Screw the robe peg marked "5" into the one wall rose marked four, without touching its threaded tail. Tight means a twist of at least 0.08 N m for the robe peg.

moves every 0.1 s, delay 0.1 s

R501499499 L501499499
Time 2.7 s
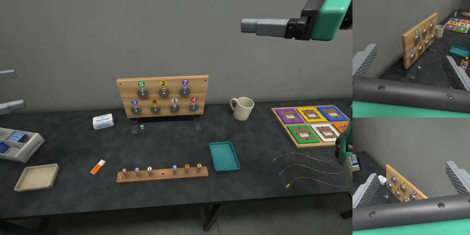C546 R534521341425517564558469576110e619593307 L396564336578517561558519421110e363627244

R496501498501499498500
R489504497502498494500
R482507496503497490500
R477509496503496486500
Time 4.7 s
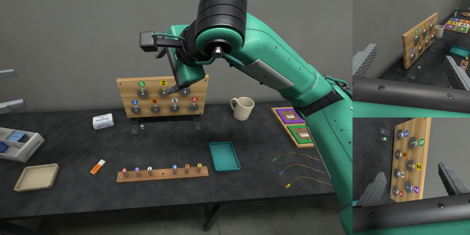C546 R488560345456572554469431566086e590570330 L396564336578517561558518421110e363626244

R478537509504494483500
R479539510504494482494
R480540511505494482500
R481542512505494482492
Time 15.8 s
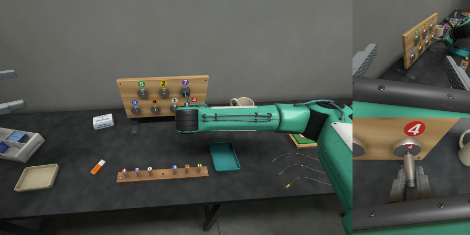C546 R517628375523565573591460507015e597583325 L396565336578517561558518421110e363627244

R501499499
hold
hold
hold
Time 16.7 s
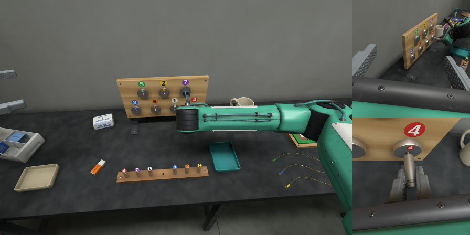C546 R517628375520566573593463507015e598583324 L396565336578517561558518421110e364627244

R500499500499501519500
R500499499499501519500
R500499499499501519500
R500499498499500519500
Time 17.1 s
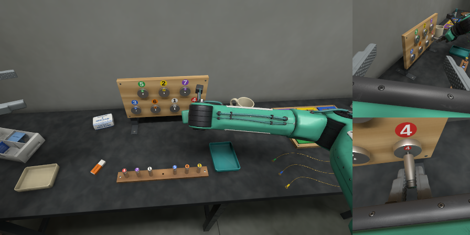C546 R516628375501570571599491508015e607587318 L396564336578517561558518421110e363627244

R500499498499501518500
R501499497499501518500
R501499496499501517500
R501499496499501511500
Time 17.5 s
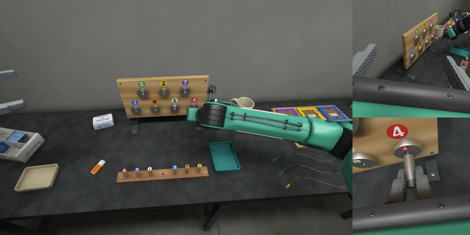C546 R515628374481569570598518508015e615591311 L396565336578517561558518421110e363627244

hold
hold
R501499498500500500500
hold
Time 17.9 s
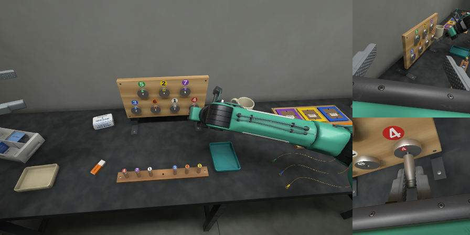C546 R515628374475568569596528508015e618592308 L396565336578517561558518421110e363627244

hold
hold
R501499499
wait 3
R501499499500500500521
hold
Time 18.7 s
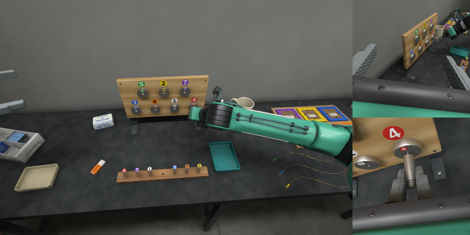C546 R515628374475568569596528508015e618592309 L396564336578517561558518421110e363627244

hold
hold
hold
R501499499503501500500
R502499498508503501500
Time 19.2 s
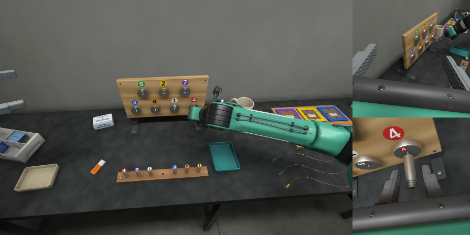C546 R515628374475568569596528508036e618592309 L396564336578517561558518421110e363627244

R502499499512504501500
R502498500515504501497
R501498501516504501500
R501498502517505501500
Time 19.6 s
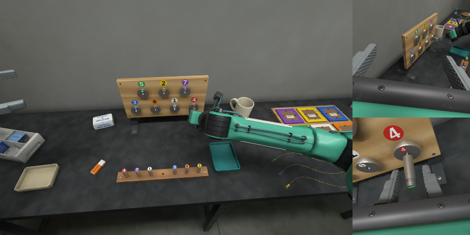C546 R515628375478556580596528507033e618597307 L396564336578517561558518421110e363627244

R501497502517505501500
R501497501517505501500
R501497500516505501500
R502497500516505501500
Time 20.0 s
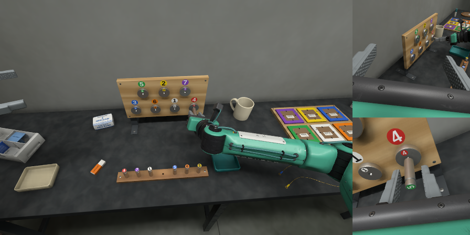C546 R515627376483535592596528507033e615605304 L396564336578517561558518421110e363627244

R502497500517505501500
R501497500516504501500
R501497500514504501500
R502497499512503501500
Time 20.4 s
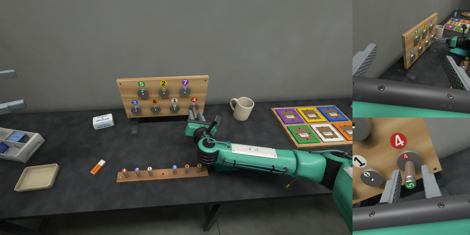C546 R515626376489512599596528507033e612612301 L396564336578517561558518421110e363627244

R501498499508502501500
R501499499504501501500
hold
hold
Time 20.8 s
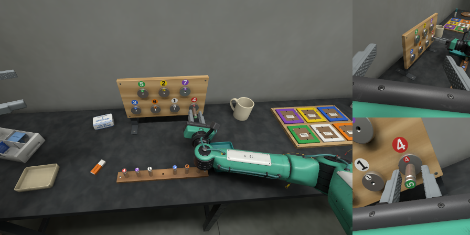C546 R516625376492500600596528507033e610615300 L396564336578517561558518421110e363627244

R501499499500500496492
R501499499502500478500
R501499499503500459500e500480516
R501498500503500450500
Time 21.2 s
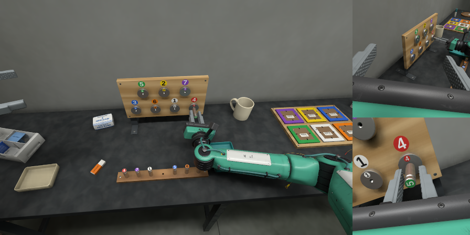C546 R516625376492500600599515508025e610614301 L396564336578517561558518421110e363627244

R501498500503500448500
R500498499504500447500e496475520
R500498499504500447500
R500498499504500446500
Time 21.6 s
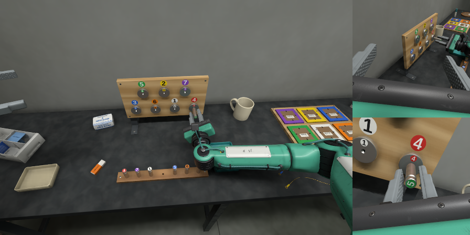C546 R516625376492500600587452507025e610603309 L396565336578517561558518421110e363627244

R500499499503500447500e493473518
R500499499503500447500
R500498499503501455475
R501499499500501492500
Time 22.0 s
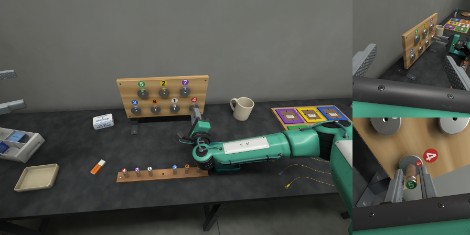C546 R515625376492500600527404502025e607592316 L396564336578517561558518421110e363627244

R501499499497500532500e505515491
R502499499497500553500
R502499499496500557500
R502499499496500556500e506527481
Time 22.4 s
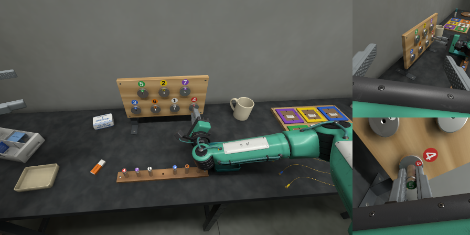C546 R515625376492500600532405503015e608596314 L396564336578517561558518421110e363626244

R501500499497500557500
R501500499497500556500
R501500499496500556500e501525481
R501500499496500556500
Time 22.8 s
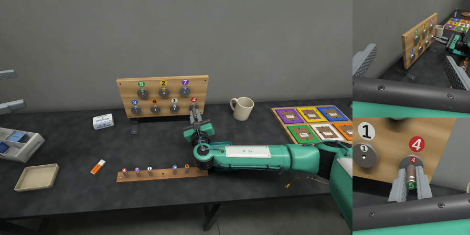C546 R515625377492500600595469508015e610607306 L396564336578517561558519421110e363627245

R501501499496501556500
R501501499496501556500e496525481
R501501499496500556500
R500501499496501556500
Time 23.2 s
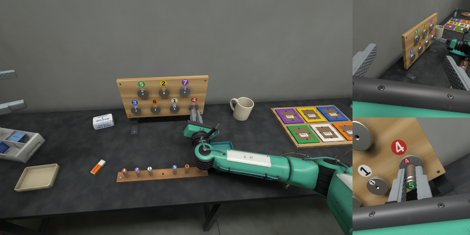C546 R515625377492500600592540507015e609618298 L396565336578517561558518421110e363627245

R500501499496501556500e491525479
R500501499496500556500
R500501499496500556500
R500500499496500556500e487524477
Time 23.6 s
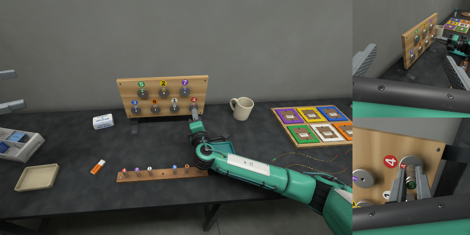C546 R515625377492500600533594503015e607628289 L396564336578517561558519421110e363627245

R500500499496500552500
R500500499497501534500
hold
R500500499500500502500
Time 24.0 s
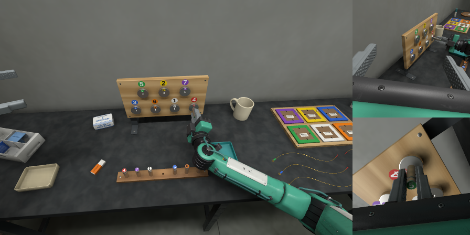C546 R516625377492500600456590497015e602637280 L396564336578517561558518421110e363627245

R500500499500500500500
hold
R500500499500500496510
R500500499501500477500e506489513
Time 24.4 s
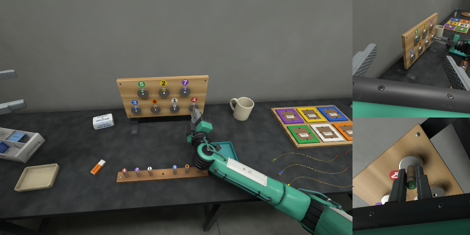C546 R516625377492500600454589497016e602637279 L396564336578517561558518421110e363627245

R500499499503500456500
R501498500504500446500e512476526
R502498499504500444500
R502498499504500445500
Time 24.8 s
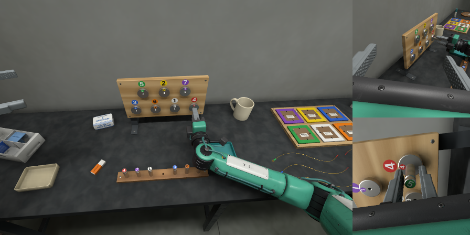C546 R515625377492500600516599501025e606630286 L396564336578517561558518421110e363627245

R501499499504500444500e507475523
R501499500504500444500
R501499500504500444500
R500499499503500445500e502475522
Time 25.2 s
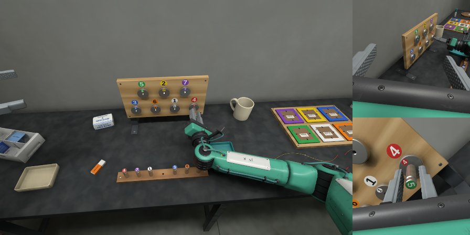C546 R516625377492499600583555507025e609620296 L396565336578517561558518421110e363627244

R501499499503500445500
R501499499504500445500
R501499499504500444500e499474520
R500499499503500445500
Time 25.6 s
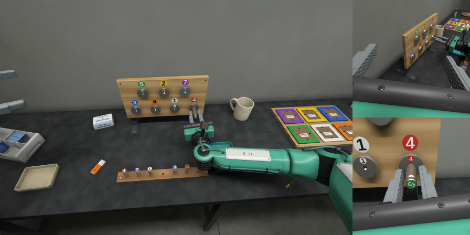C546 R515625376492499600597476507025e610610304 L396565336578517561558518421110e363627244

R500498500503500445500
R501499499504500445500e494472520
R501499499504500444500
R500499499504500444500
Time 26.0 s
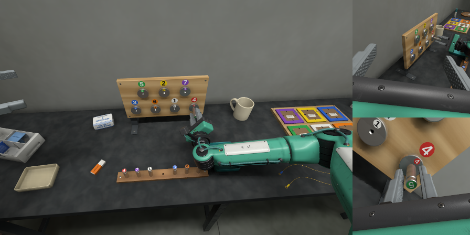C546 R515625376492500600558418504025e608598312 L396565336578517561558518421110e363627244

R500499499503500452475
R501498499500501490500
R501499499497500532500e504515491
R501499499496500553500
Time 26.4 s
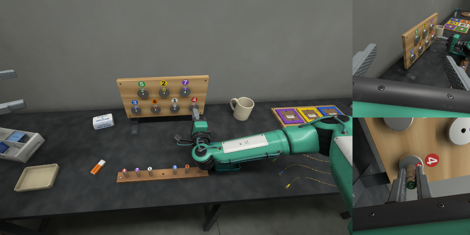C546 R515625376492500600512401501015e606590317 L396565336578517561558518421110e363627244

R501499499496500557500
R501499499496500557500
R501499499496500557500e504526482
R501500499497500556500
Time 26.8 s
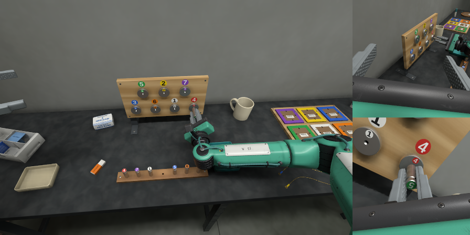C546 R515625377492500600581442507015e609602310 L396564336578517561558518421110e363627245

R501500499497500556500
R501500499496500555500e499524481
R501500499496500556500
R501500499496500556500
